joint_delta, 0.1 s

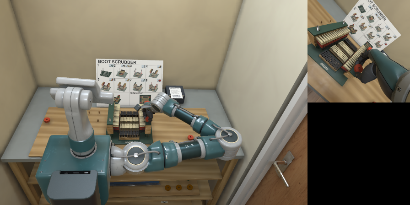R joints 116 84 -113 133 72 -60 39, 437 -237 157, -1 1 -100, 97 25 0, 21, tips 9 30 123, 25 63 124, 7 69 125, -11 43 56, -22 42 51. Torso joints 683. Base. Camera -424 -153 996, 76 -10 -64, -6 -100 7

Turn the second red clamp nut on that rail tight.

R513461482532398406746479t518538480i496484494m498479490r500500500l500500500 B500500500
